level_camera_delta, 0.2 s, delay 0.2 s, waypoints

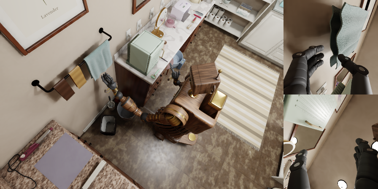R 451 1177 863, -41 -90 17, 29 -31 -91, 126, tips 0 -75 145, 23 74 147, 0 74 147, -23 74 147. L -210 1106 692, -49 -71 51, 63 -69 -35, 37, tips 0 29 145, 23 -27 146, 0 -26 146, -23 -27 146. Camera 2105, 9 90 42, 99 -10 0

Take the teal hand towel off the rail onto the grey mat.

R500500500501500500500t500500500i500500500m500500500r500500500 L500474500499500500499t500500500i500500500m500499500r500500500
